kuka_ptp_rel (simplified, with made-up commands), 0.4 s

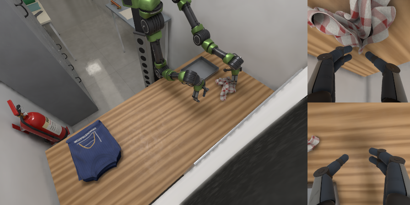R joints 26 7 121 42 -104 102, 524 -353 142, 31 -14 -94, -43 -90 -1, 49, tips 0 -33 145, 12 32 147, -12 32 147. L joints -28 47 47 -37 -99 -54, 714 -32 77, 31 -7 -95, -8 99 -10, 31, tips 0 25 145, 12 -23 147, -12 -24 146. Torso joints 598. Base. Camera 566 -994 1049, -31 42 -85, 87 48 -8

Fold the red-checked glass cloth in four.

R: GRIP(48.9)
L: PTP_REL {A1 0.79, A2 0.90, A3 -4.59, A4 1.60, A5 4.46, A6 2.29}
L: GRIP(31.5)
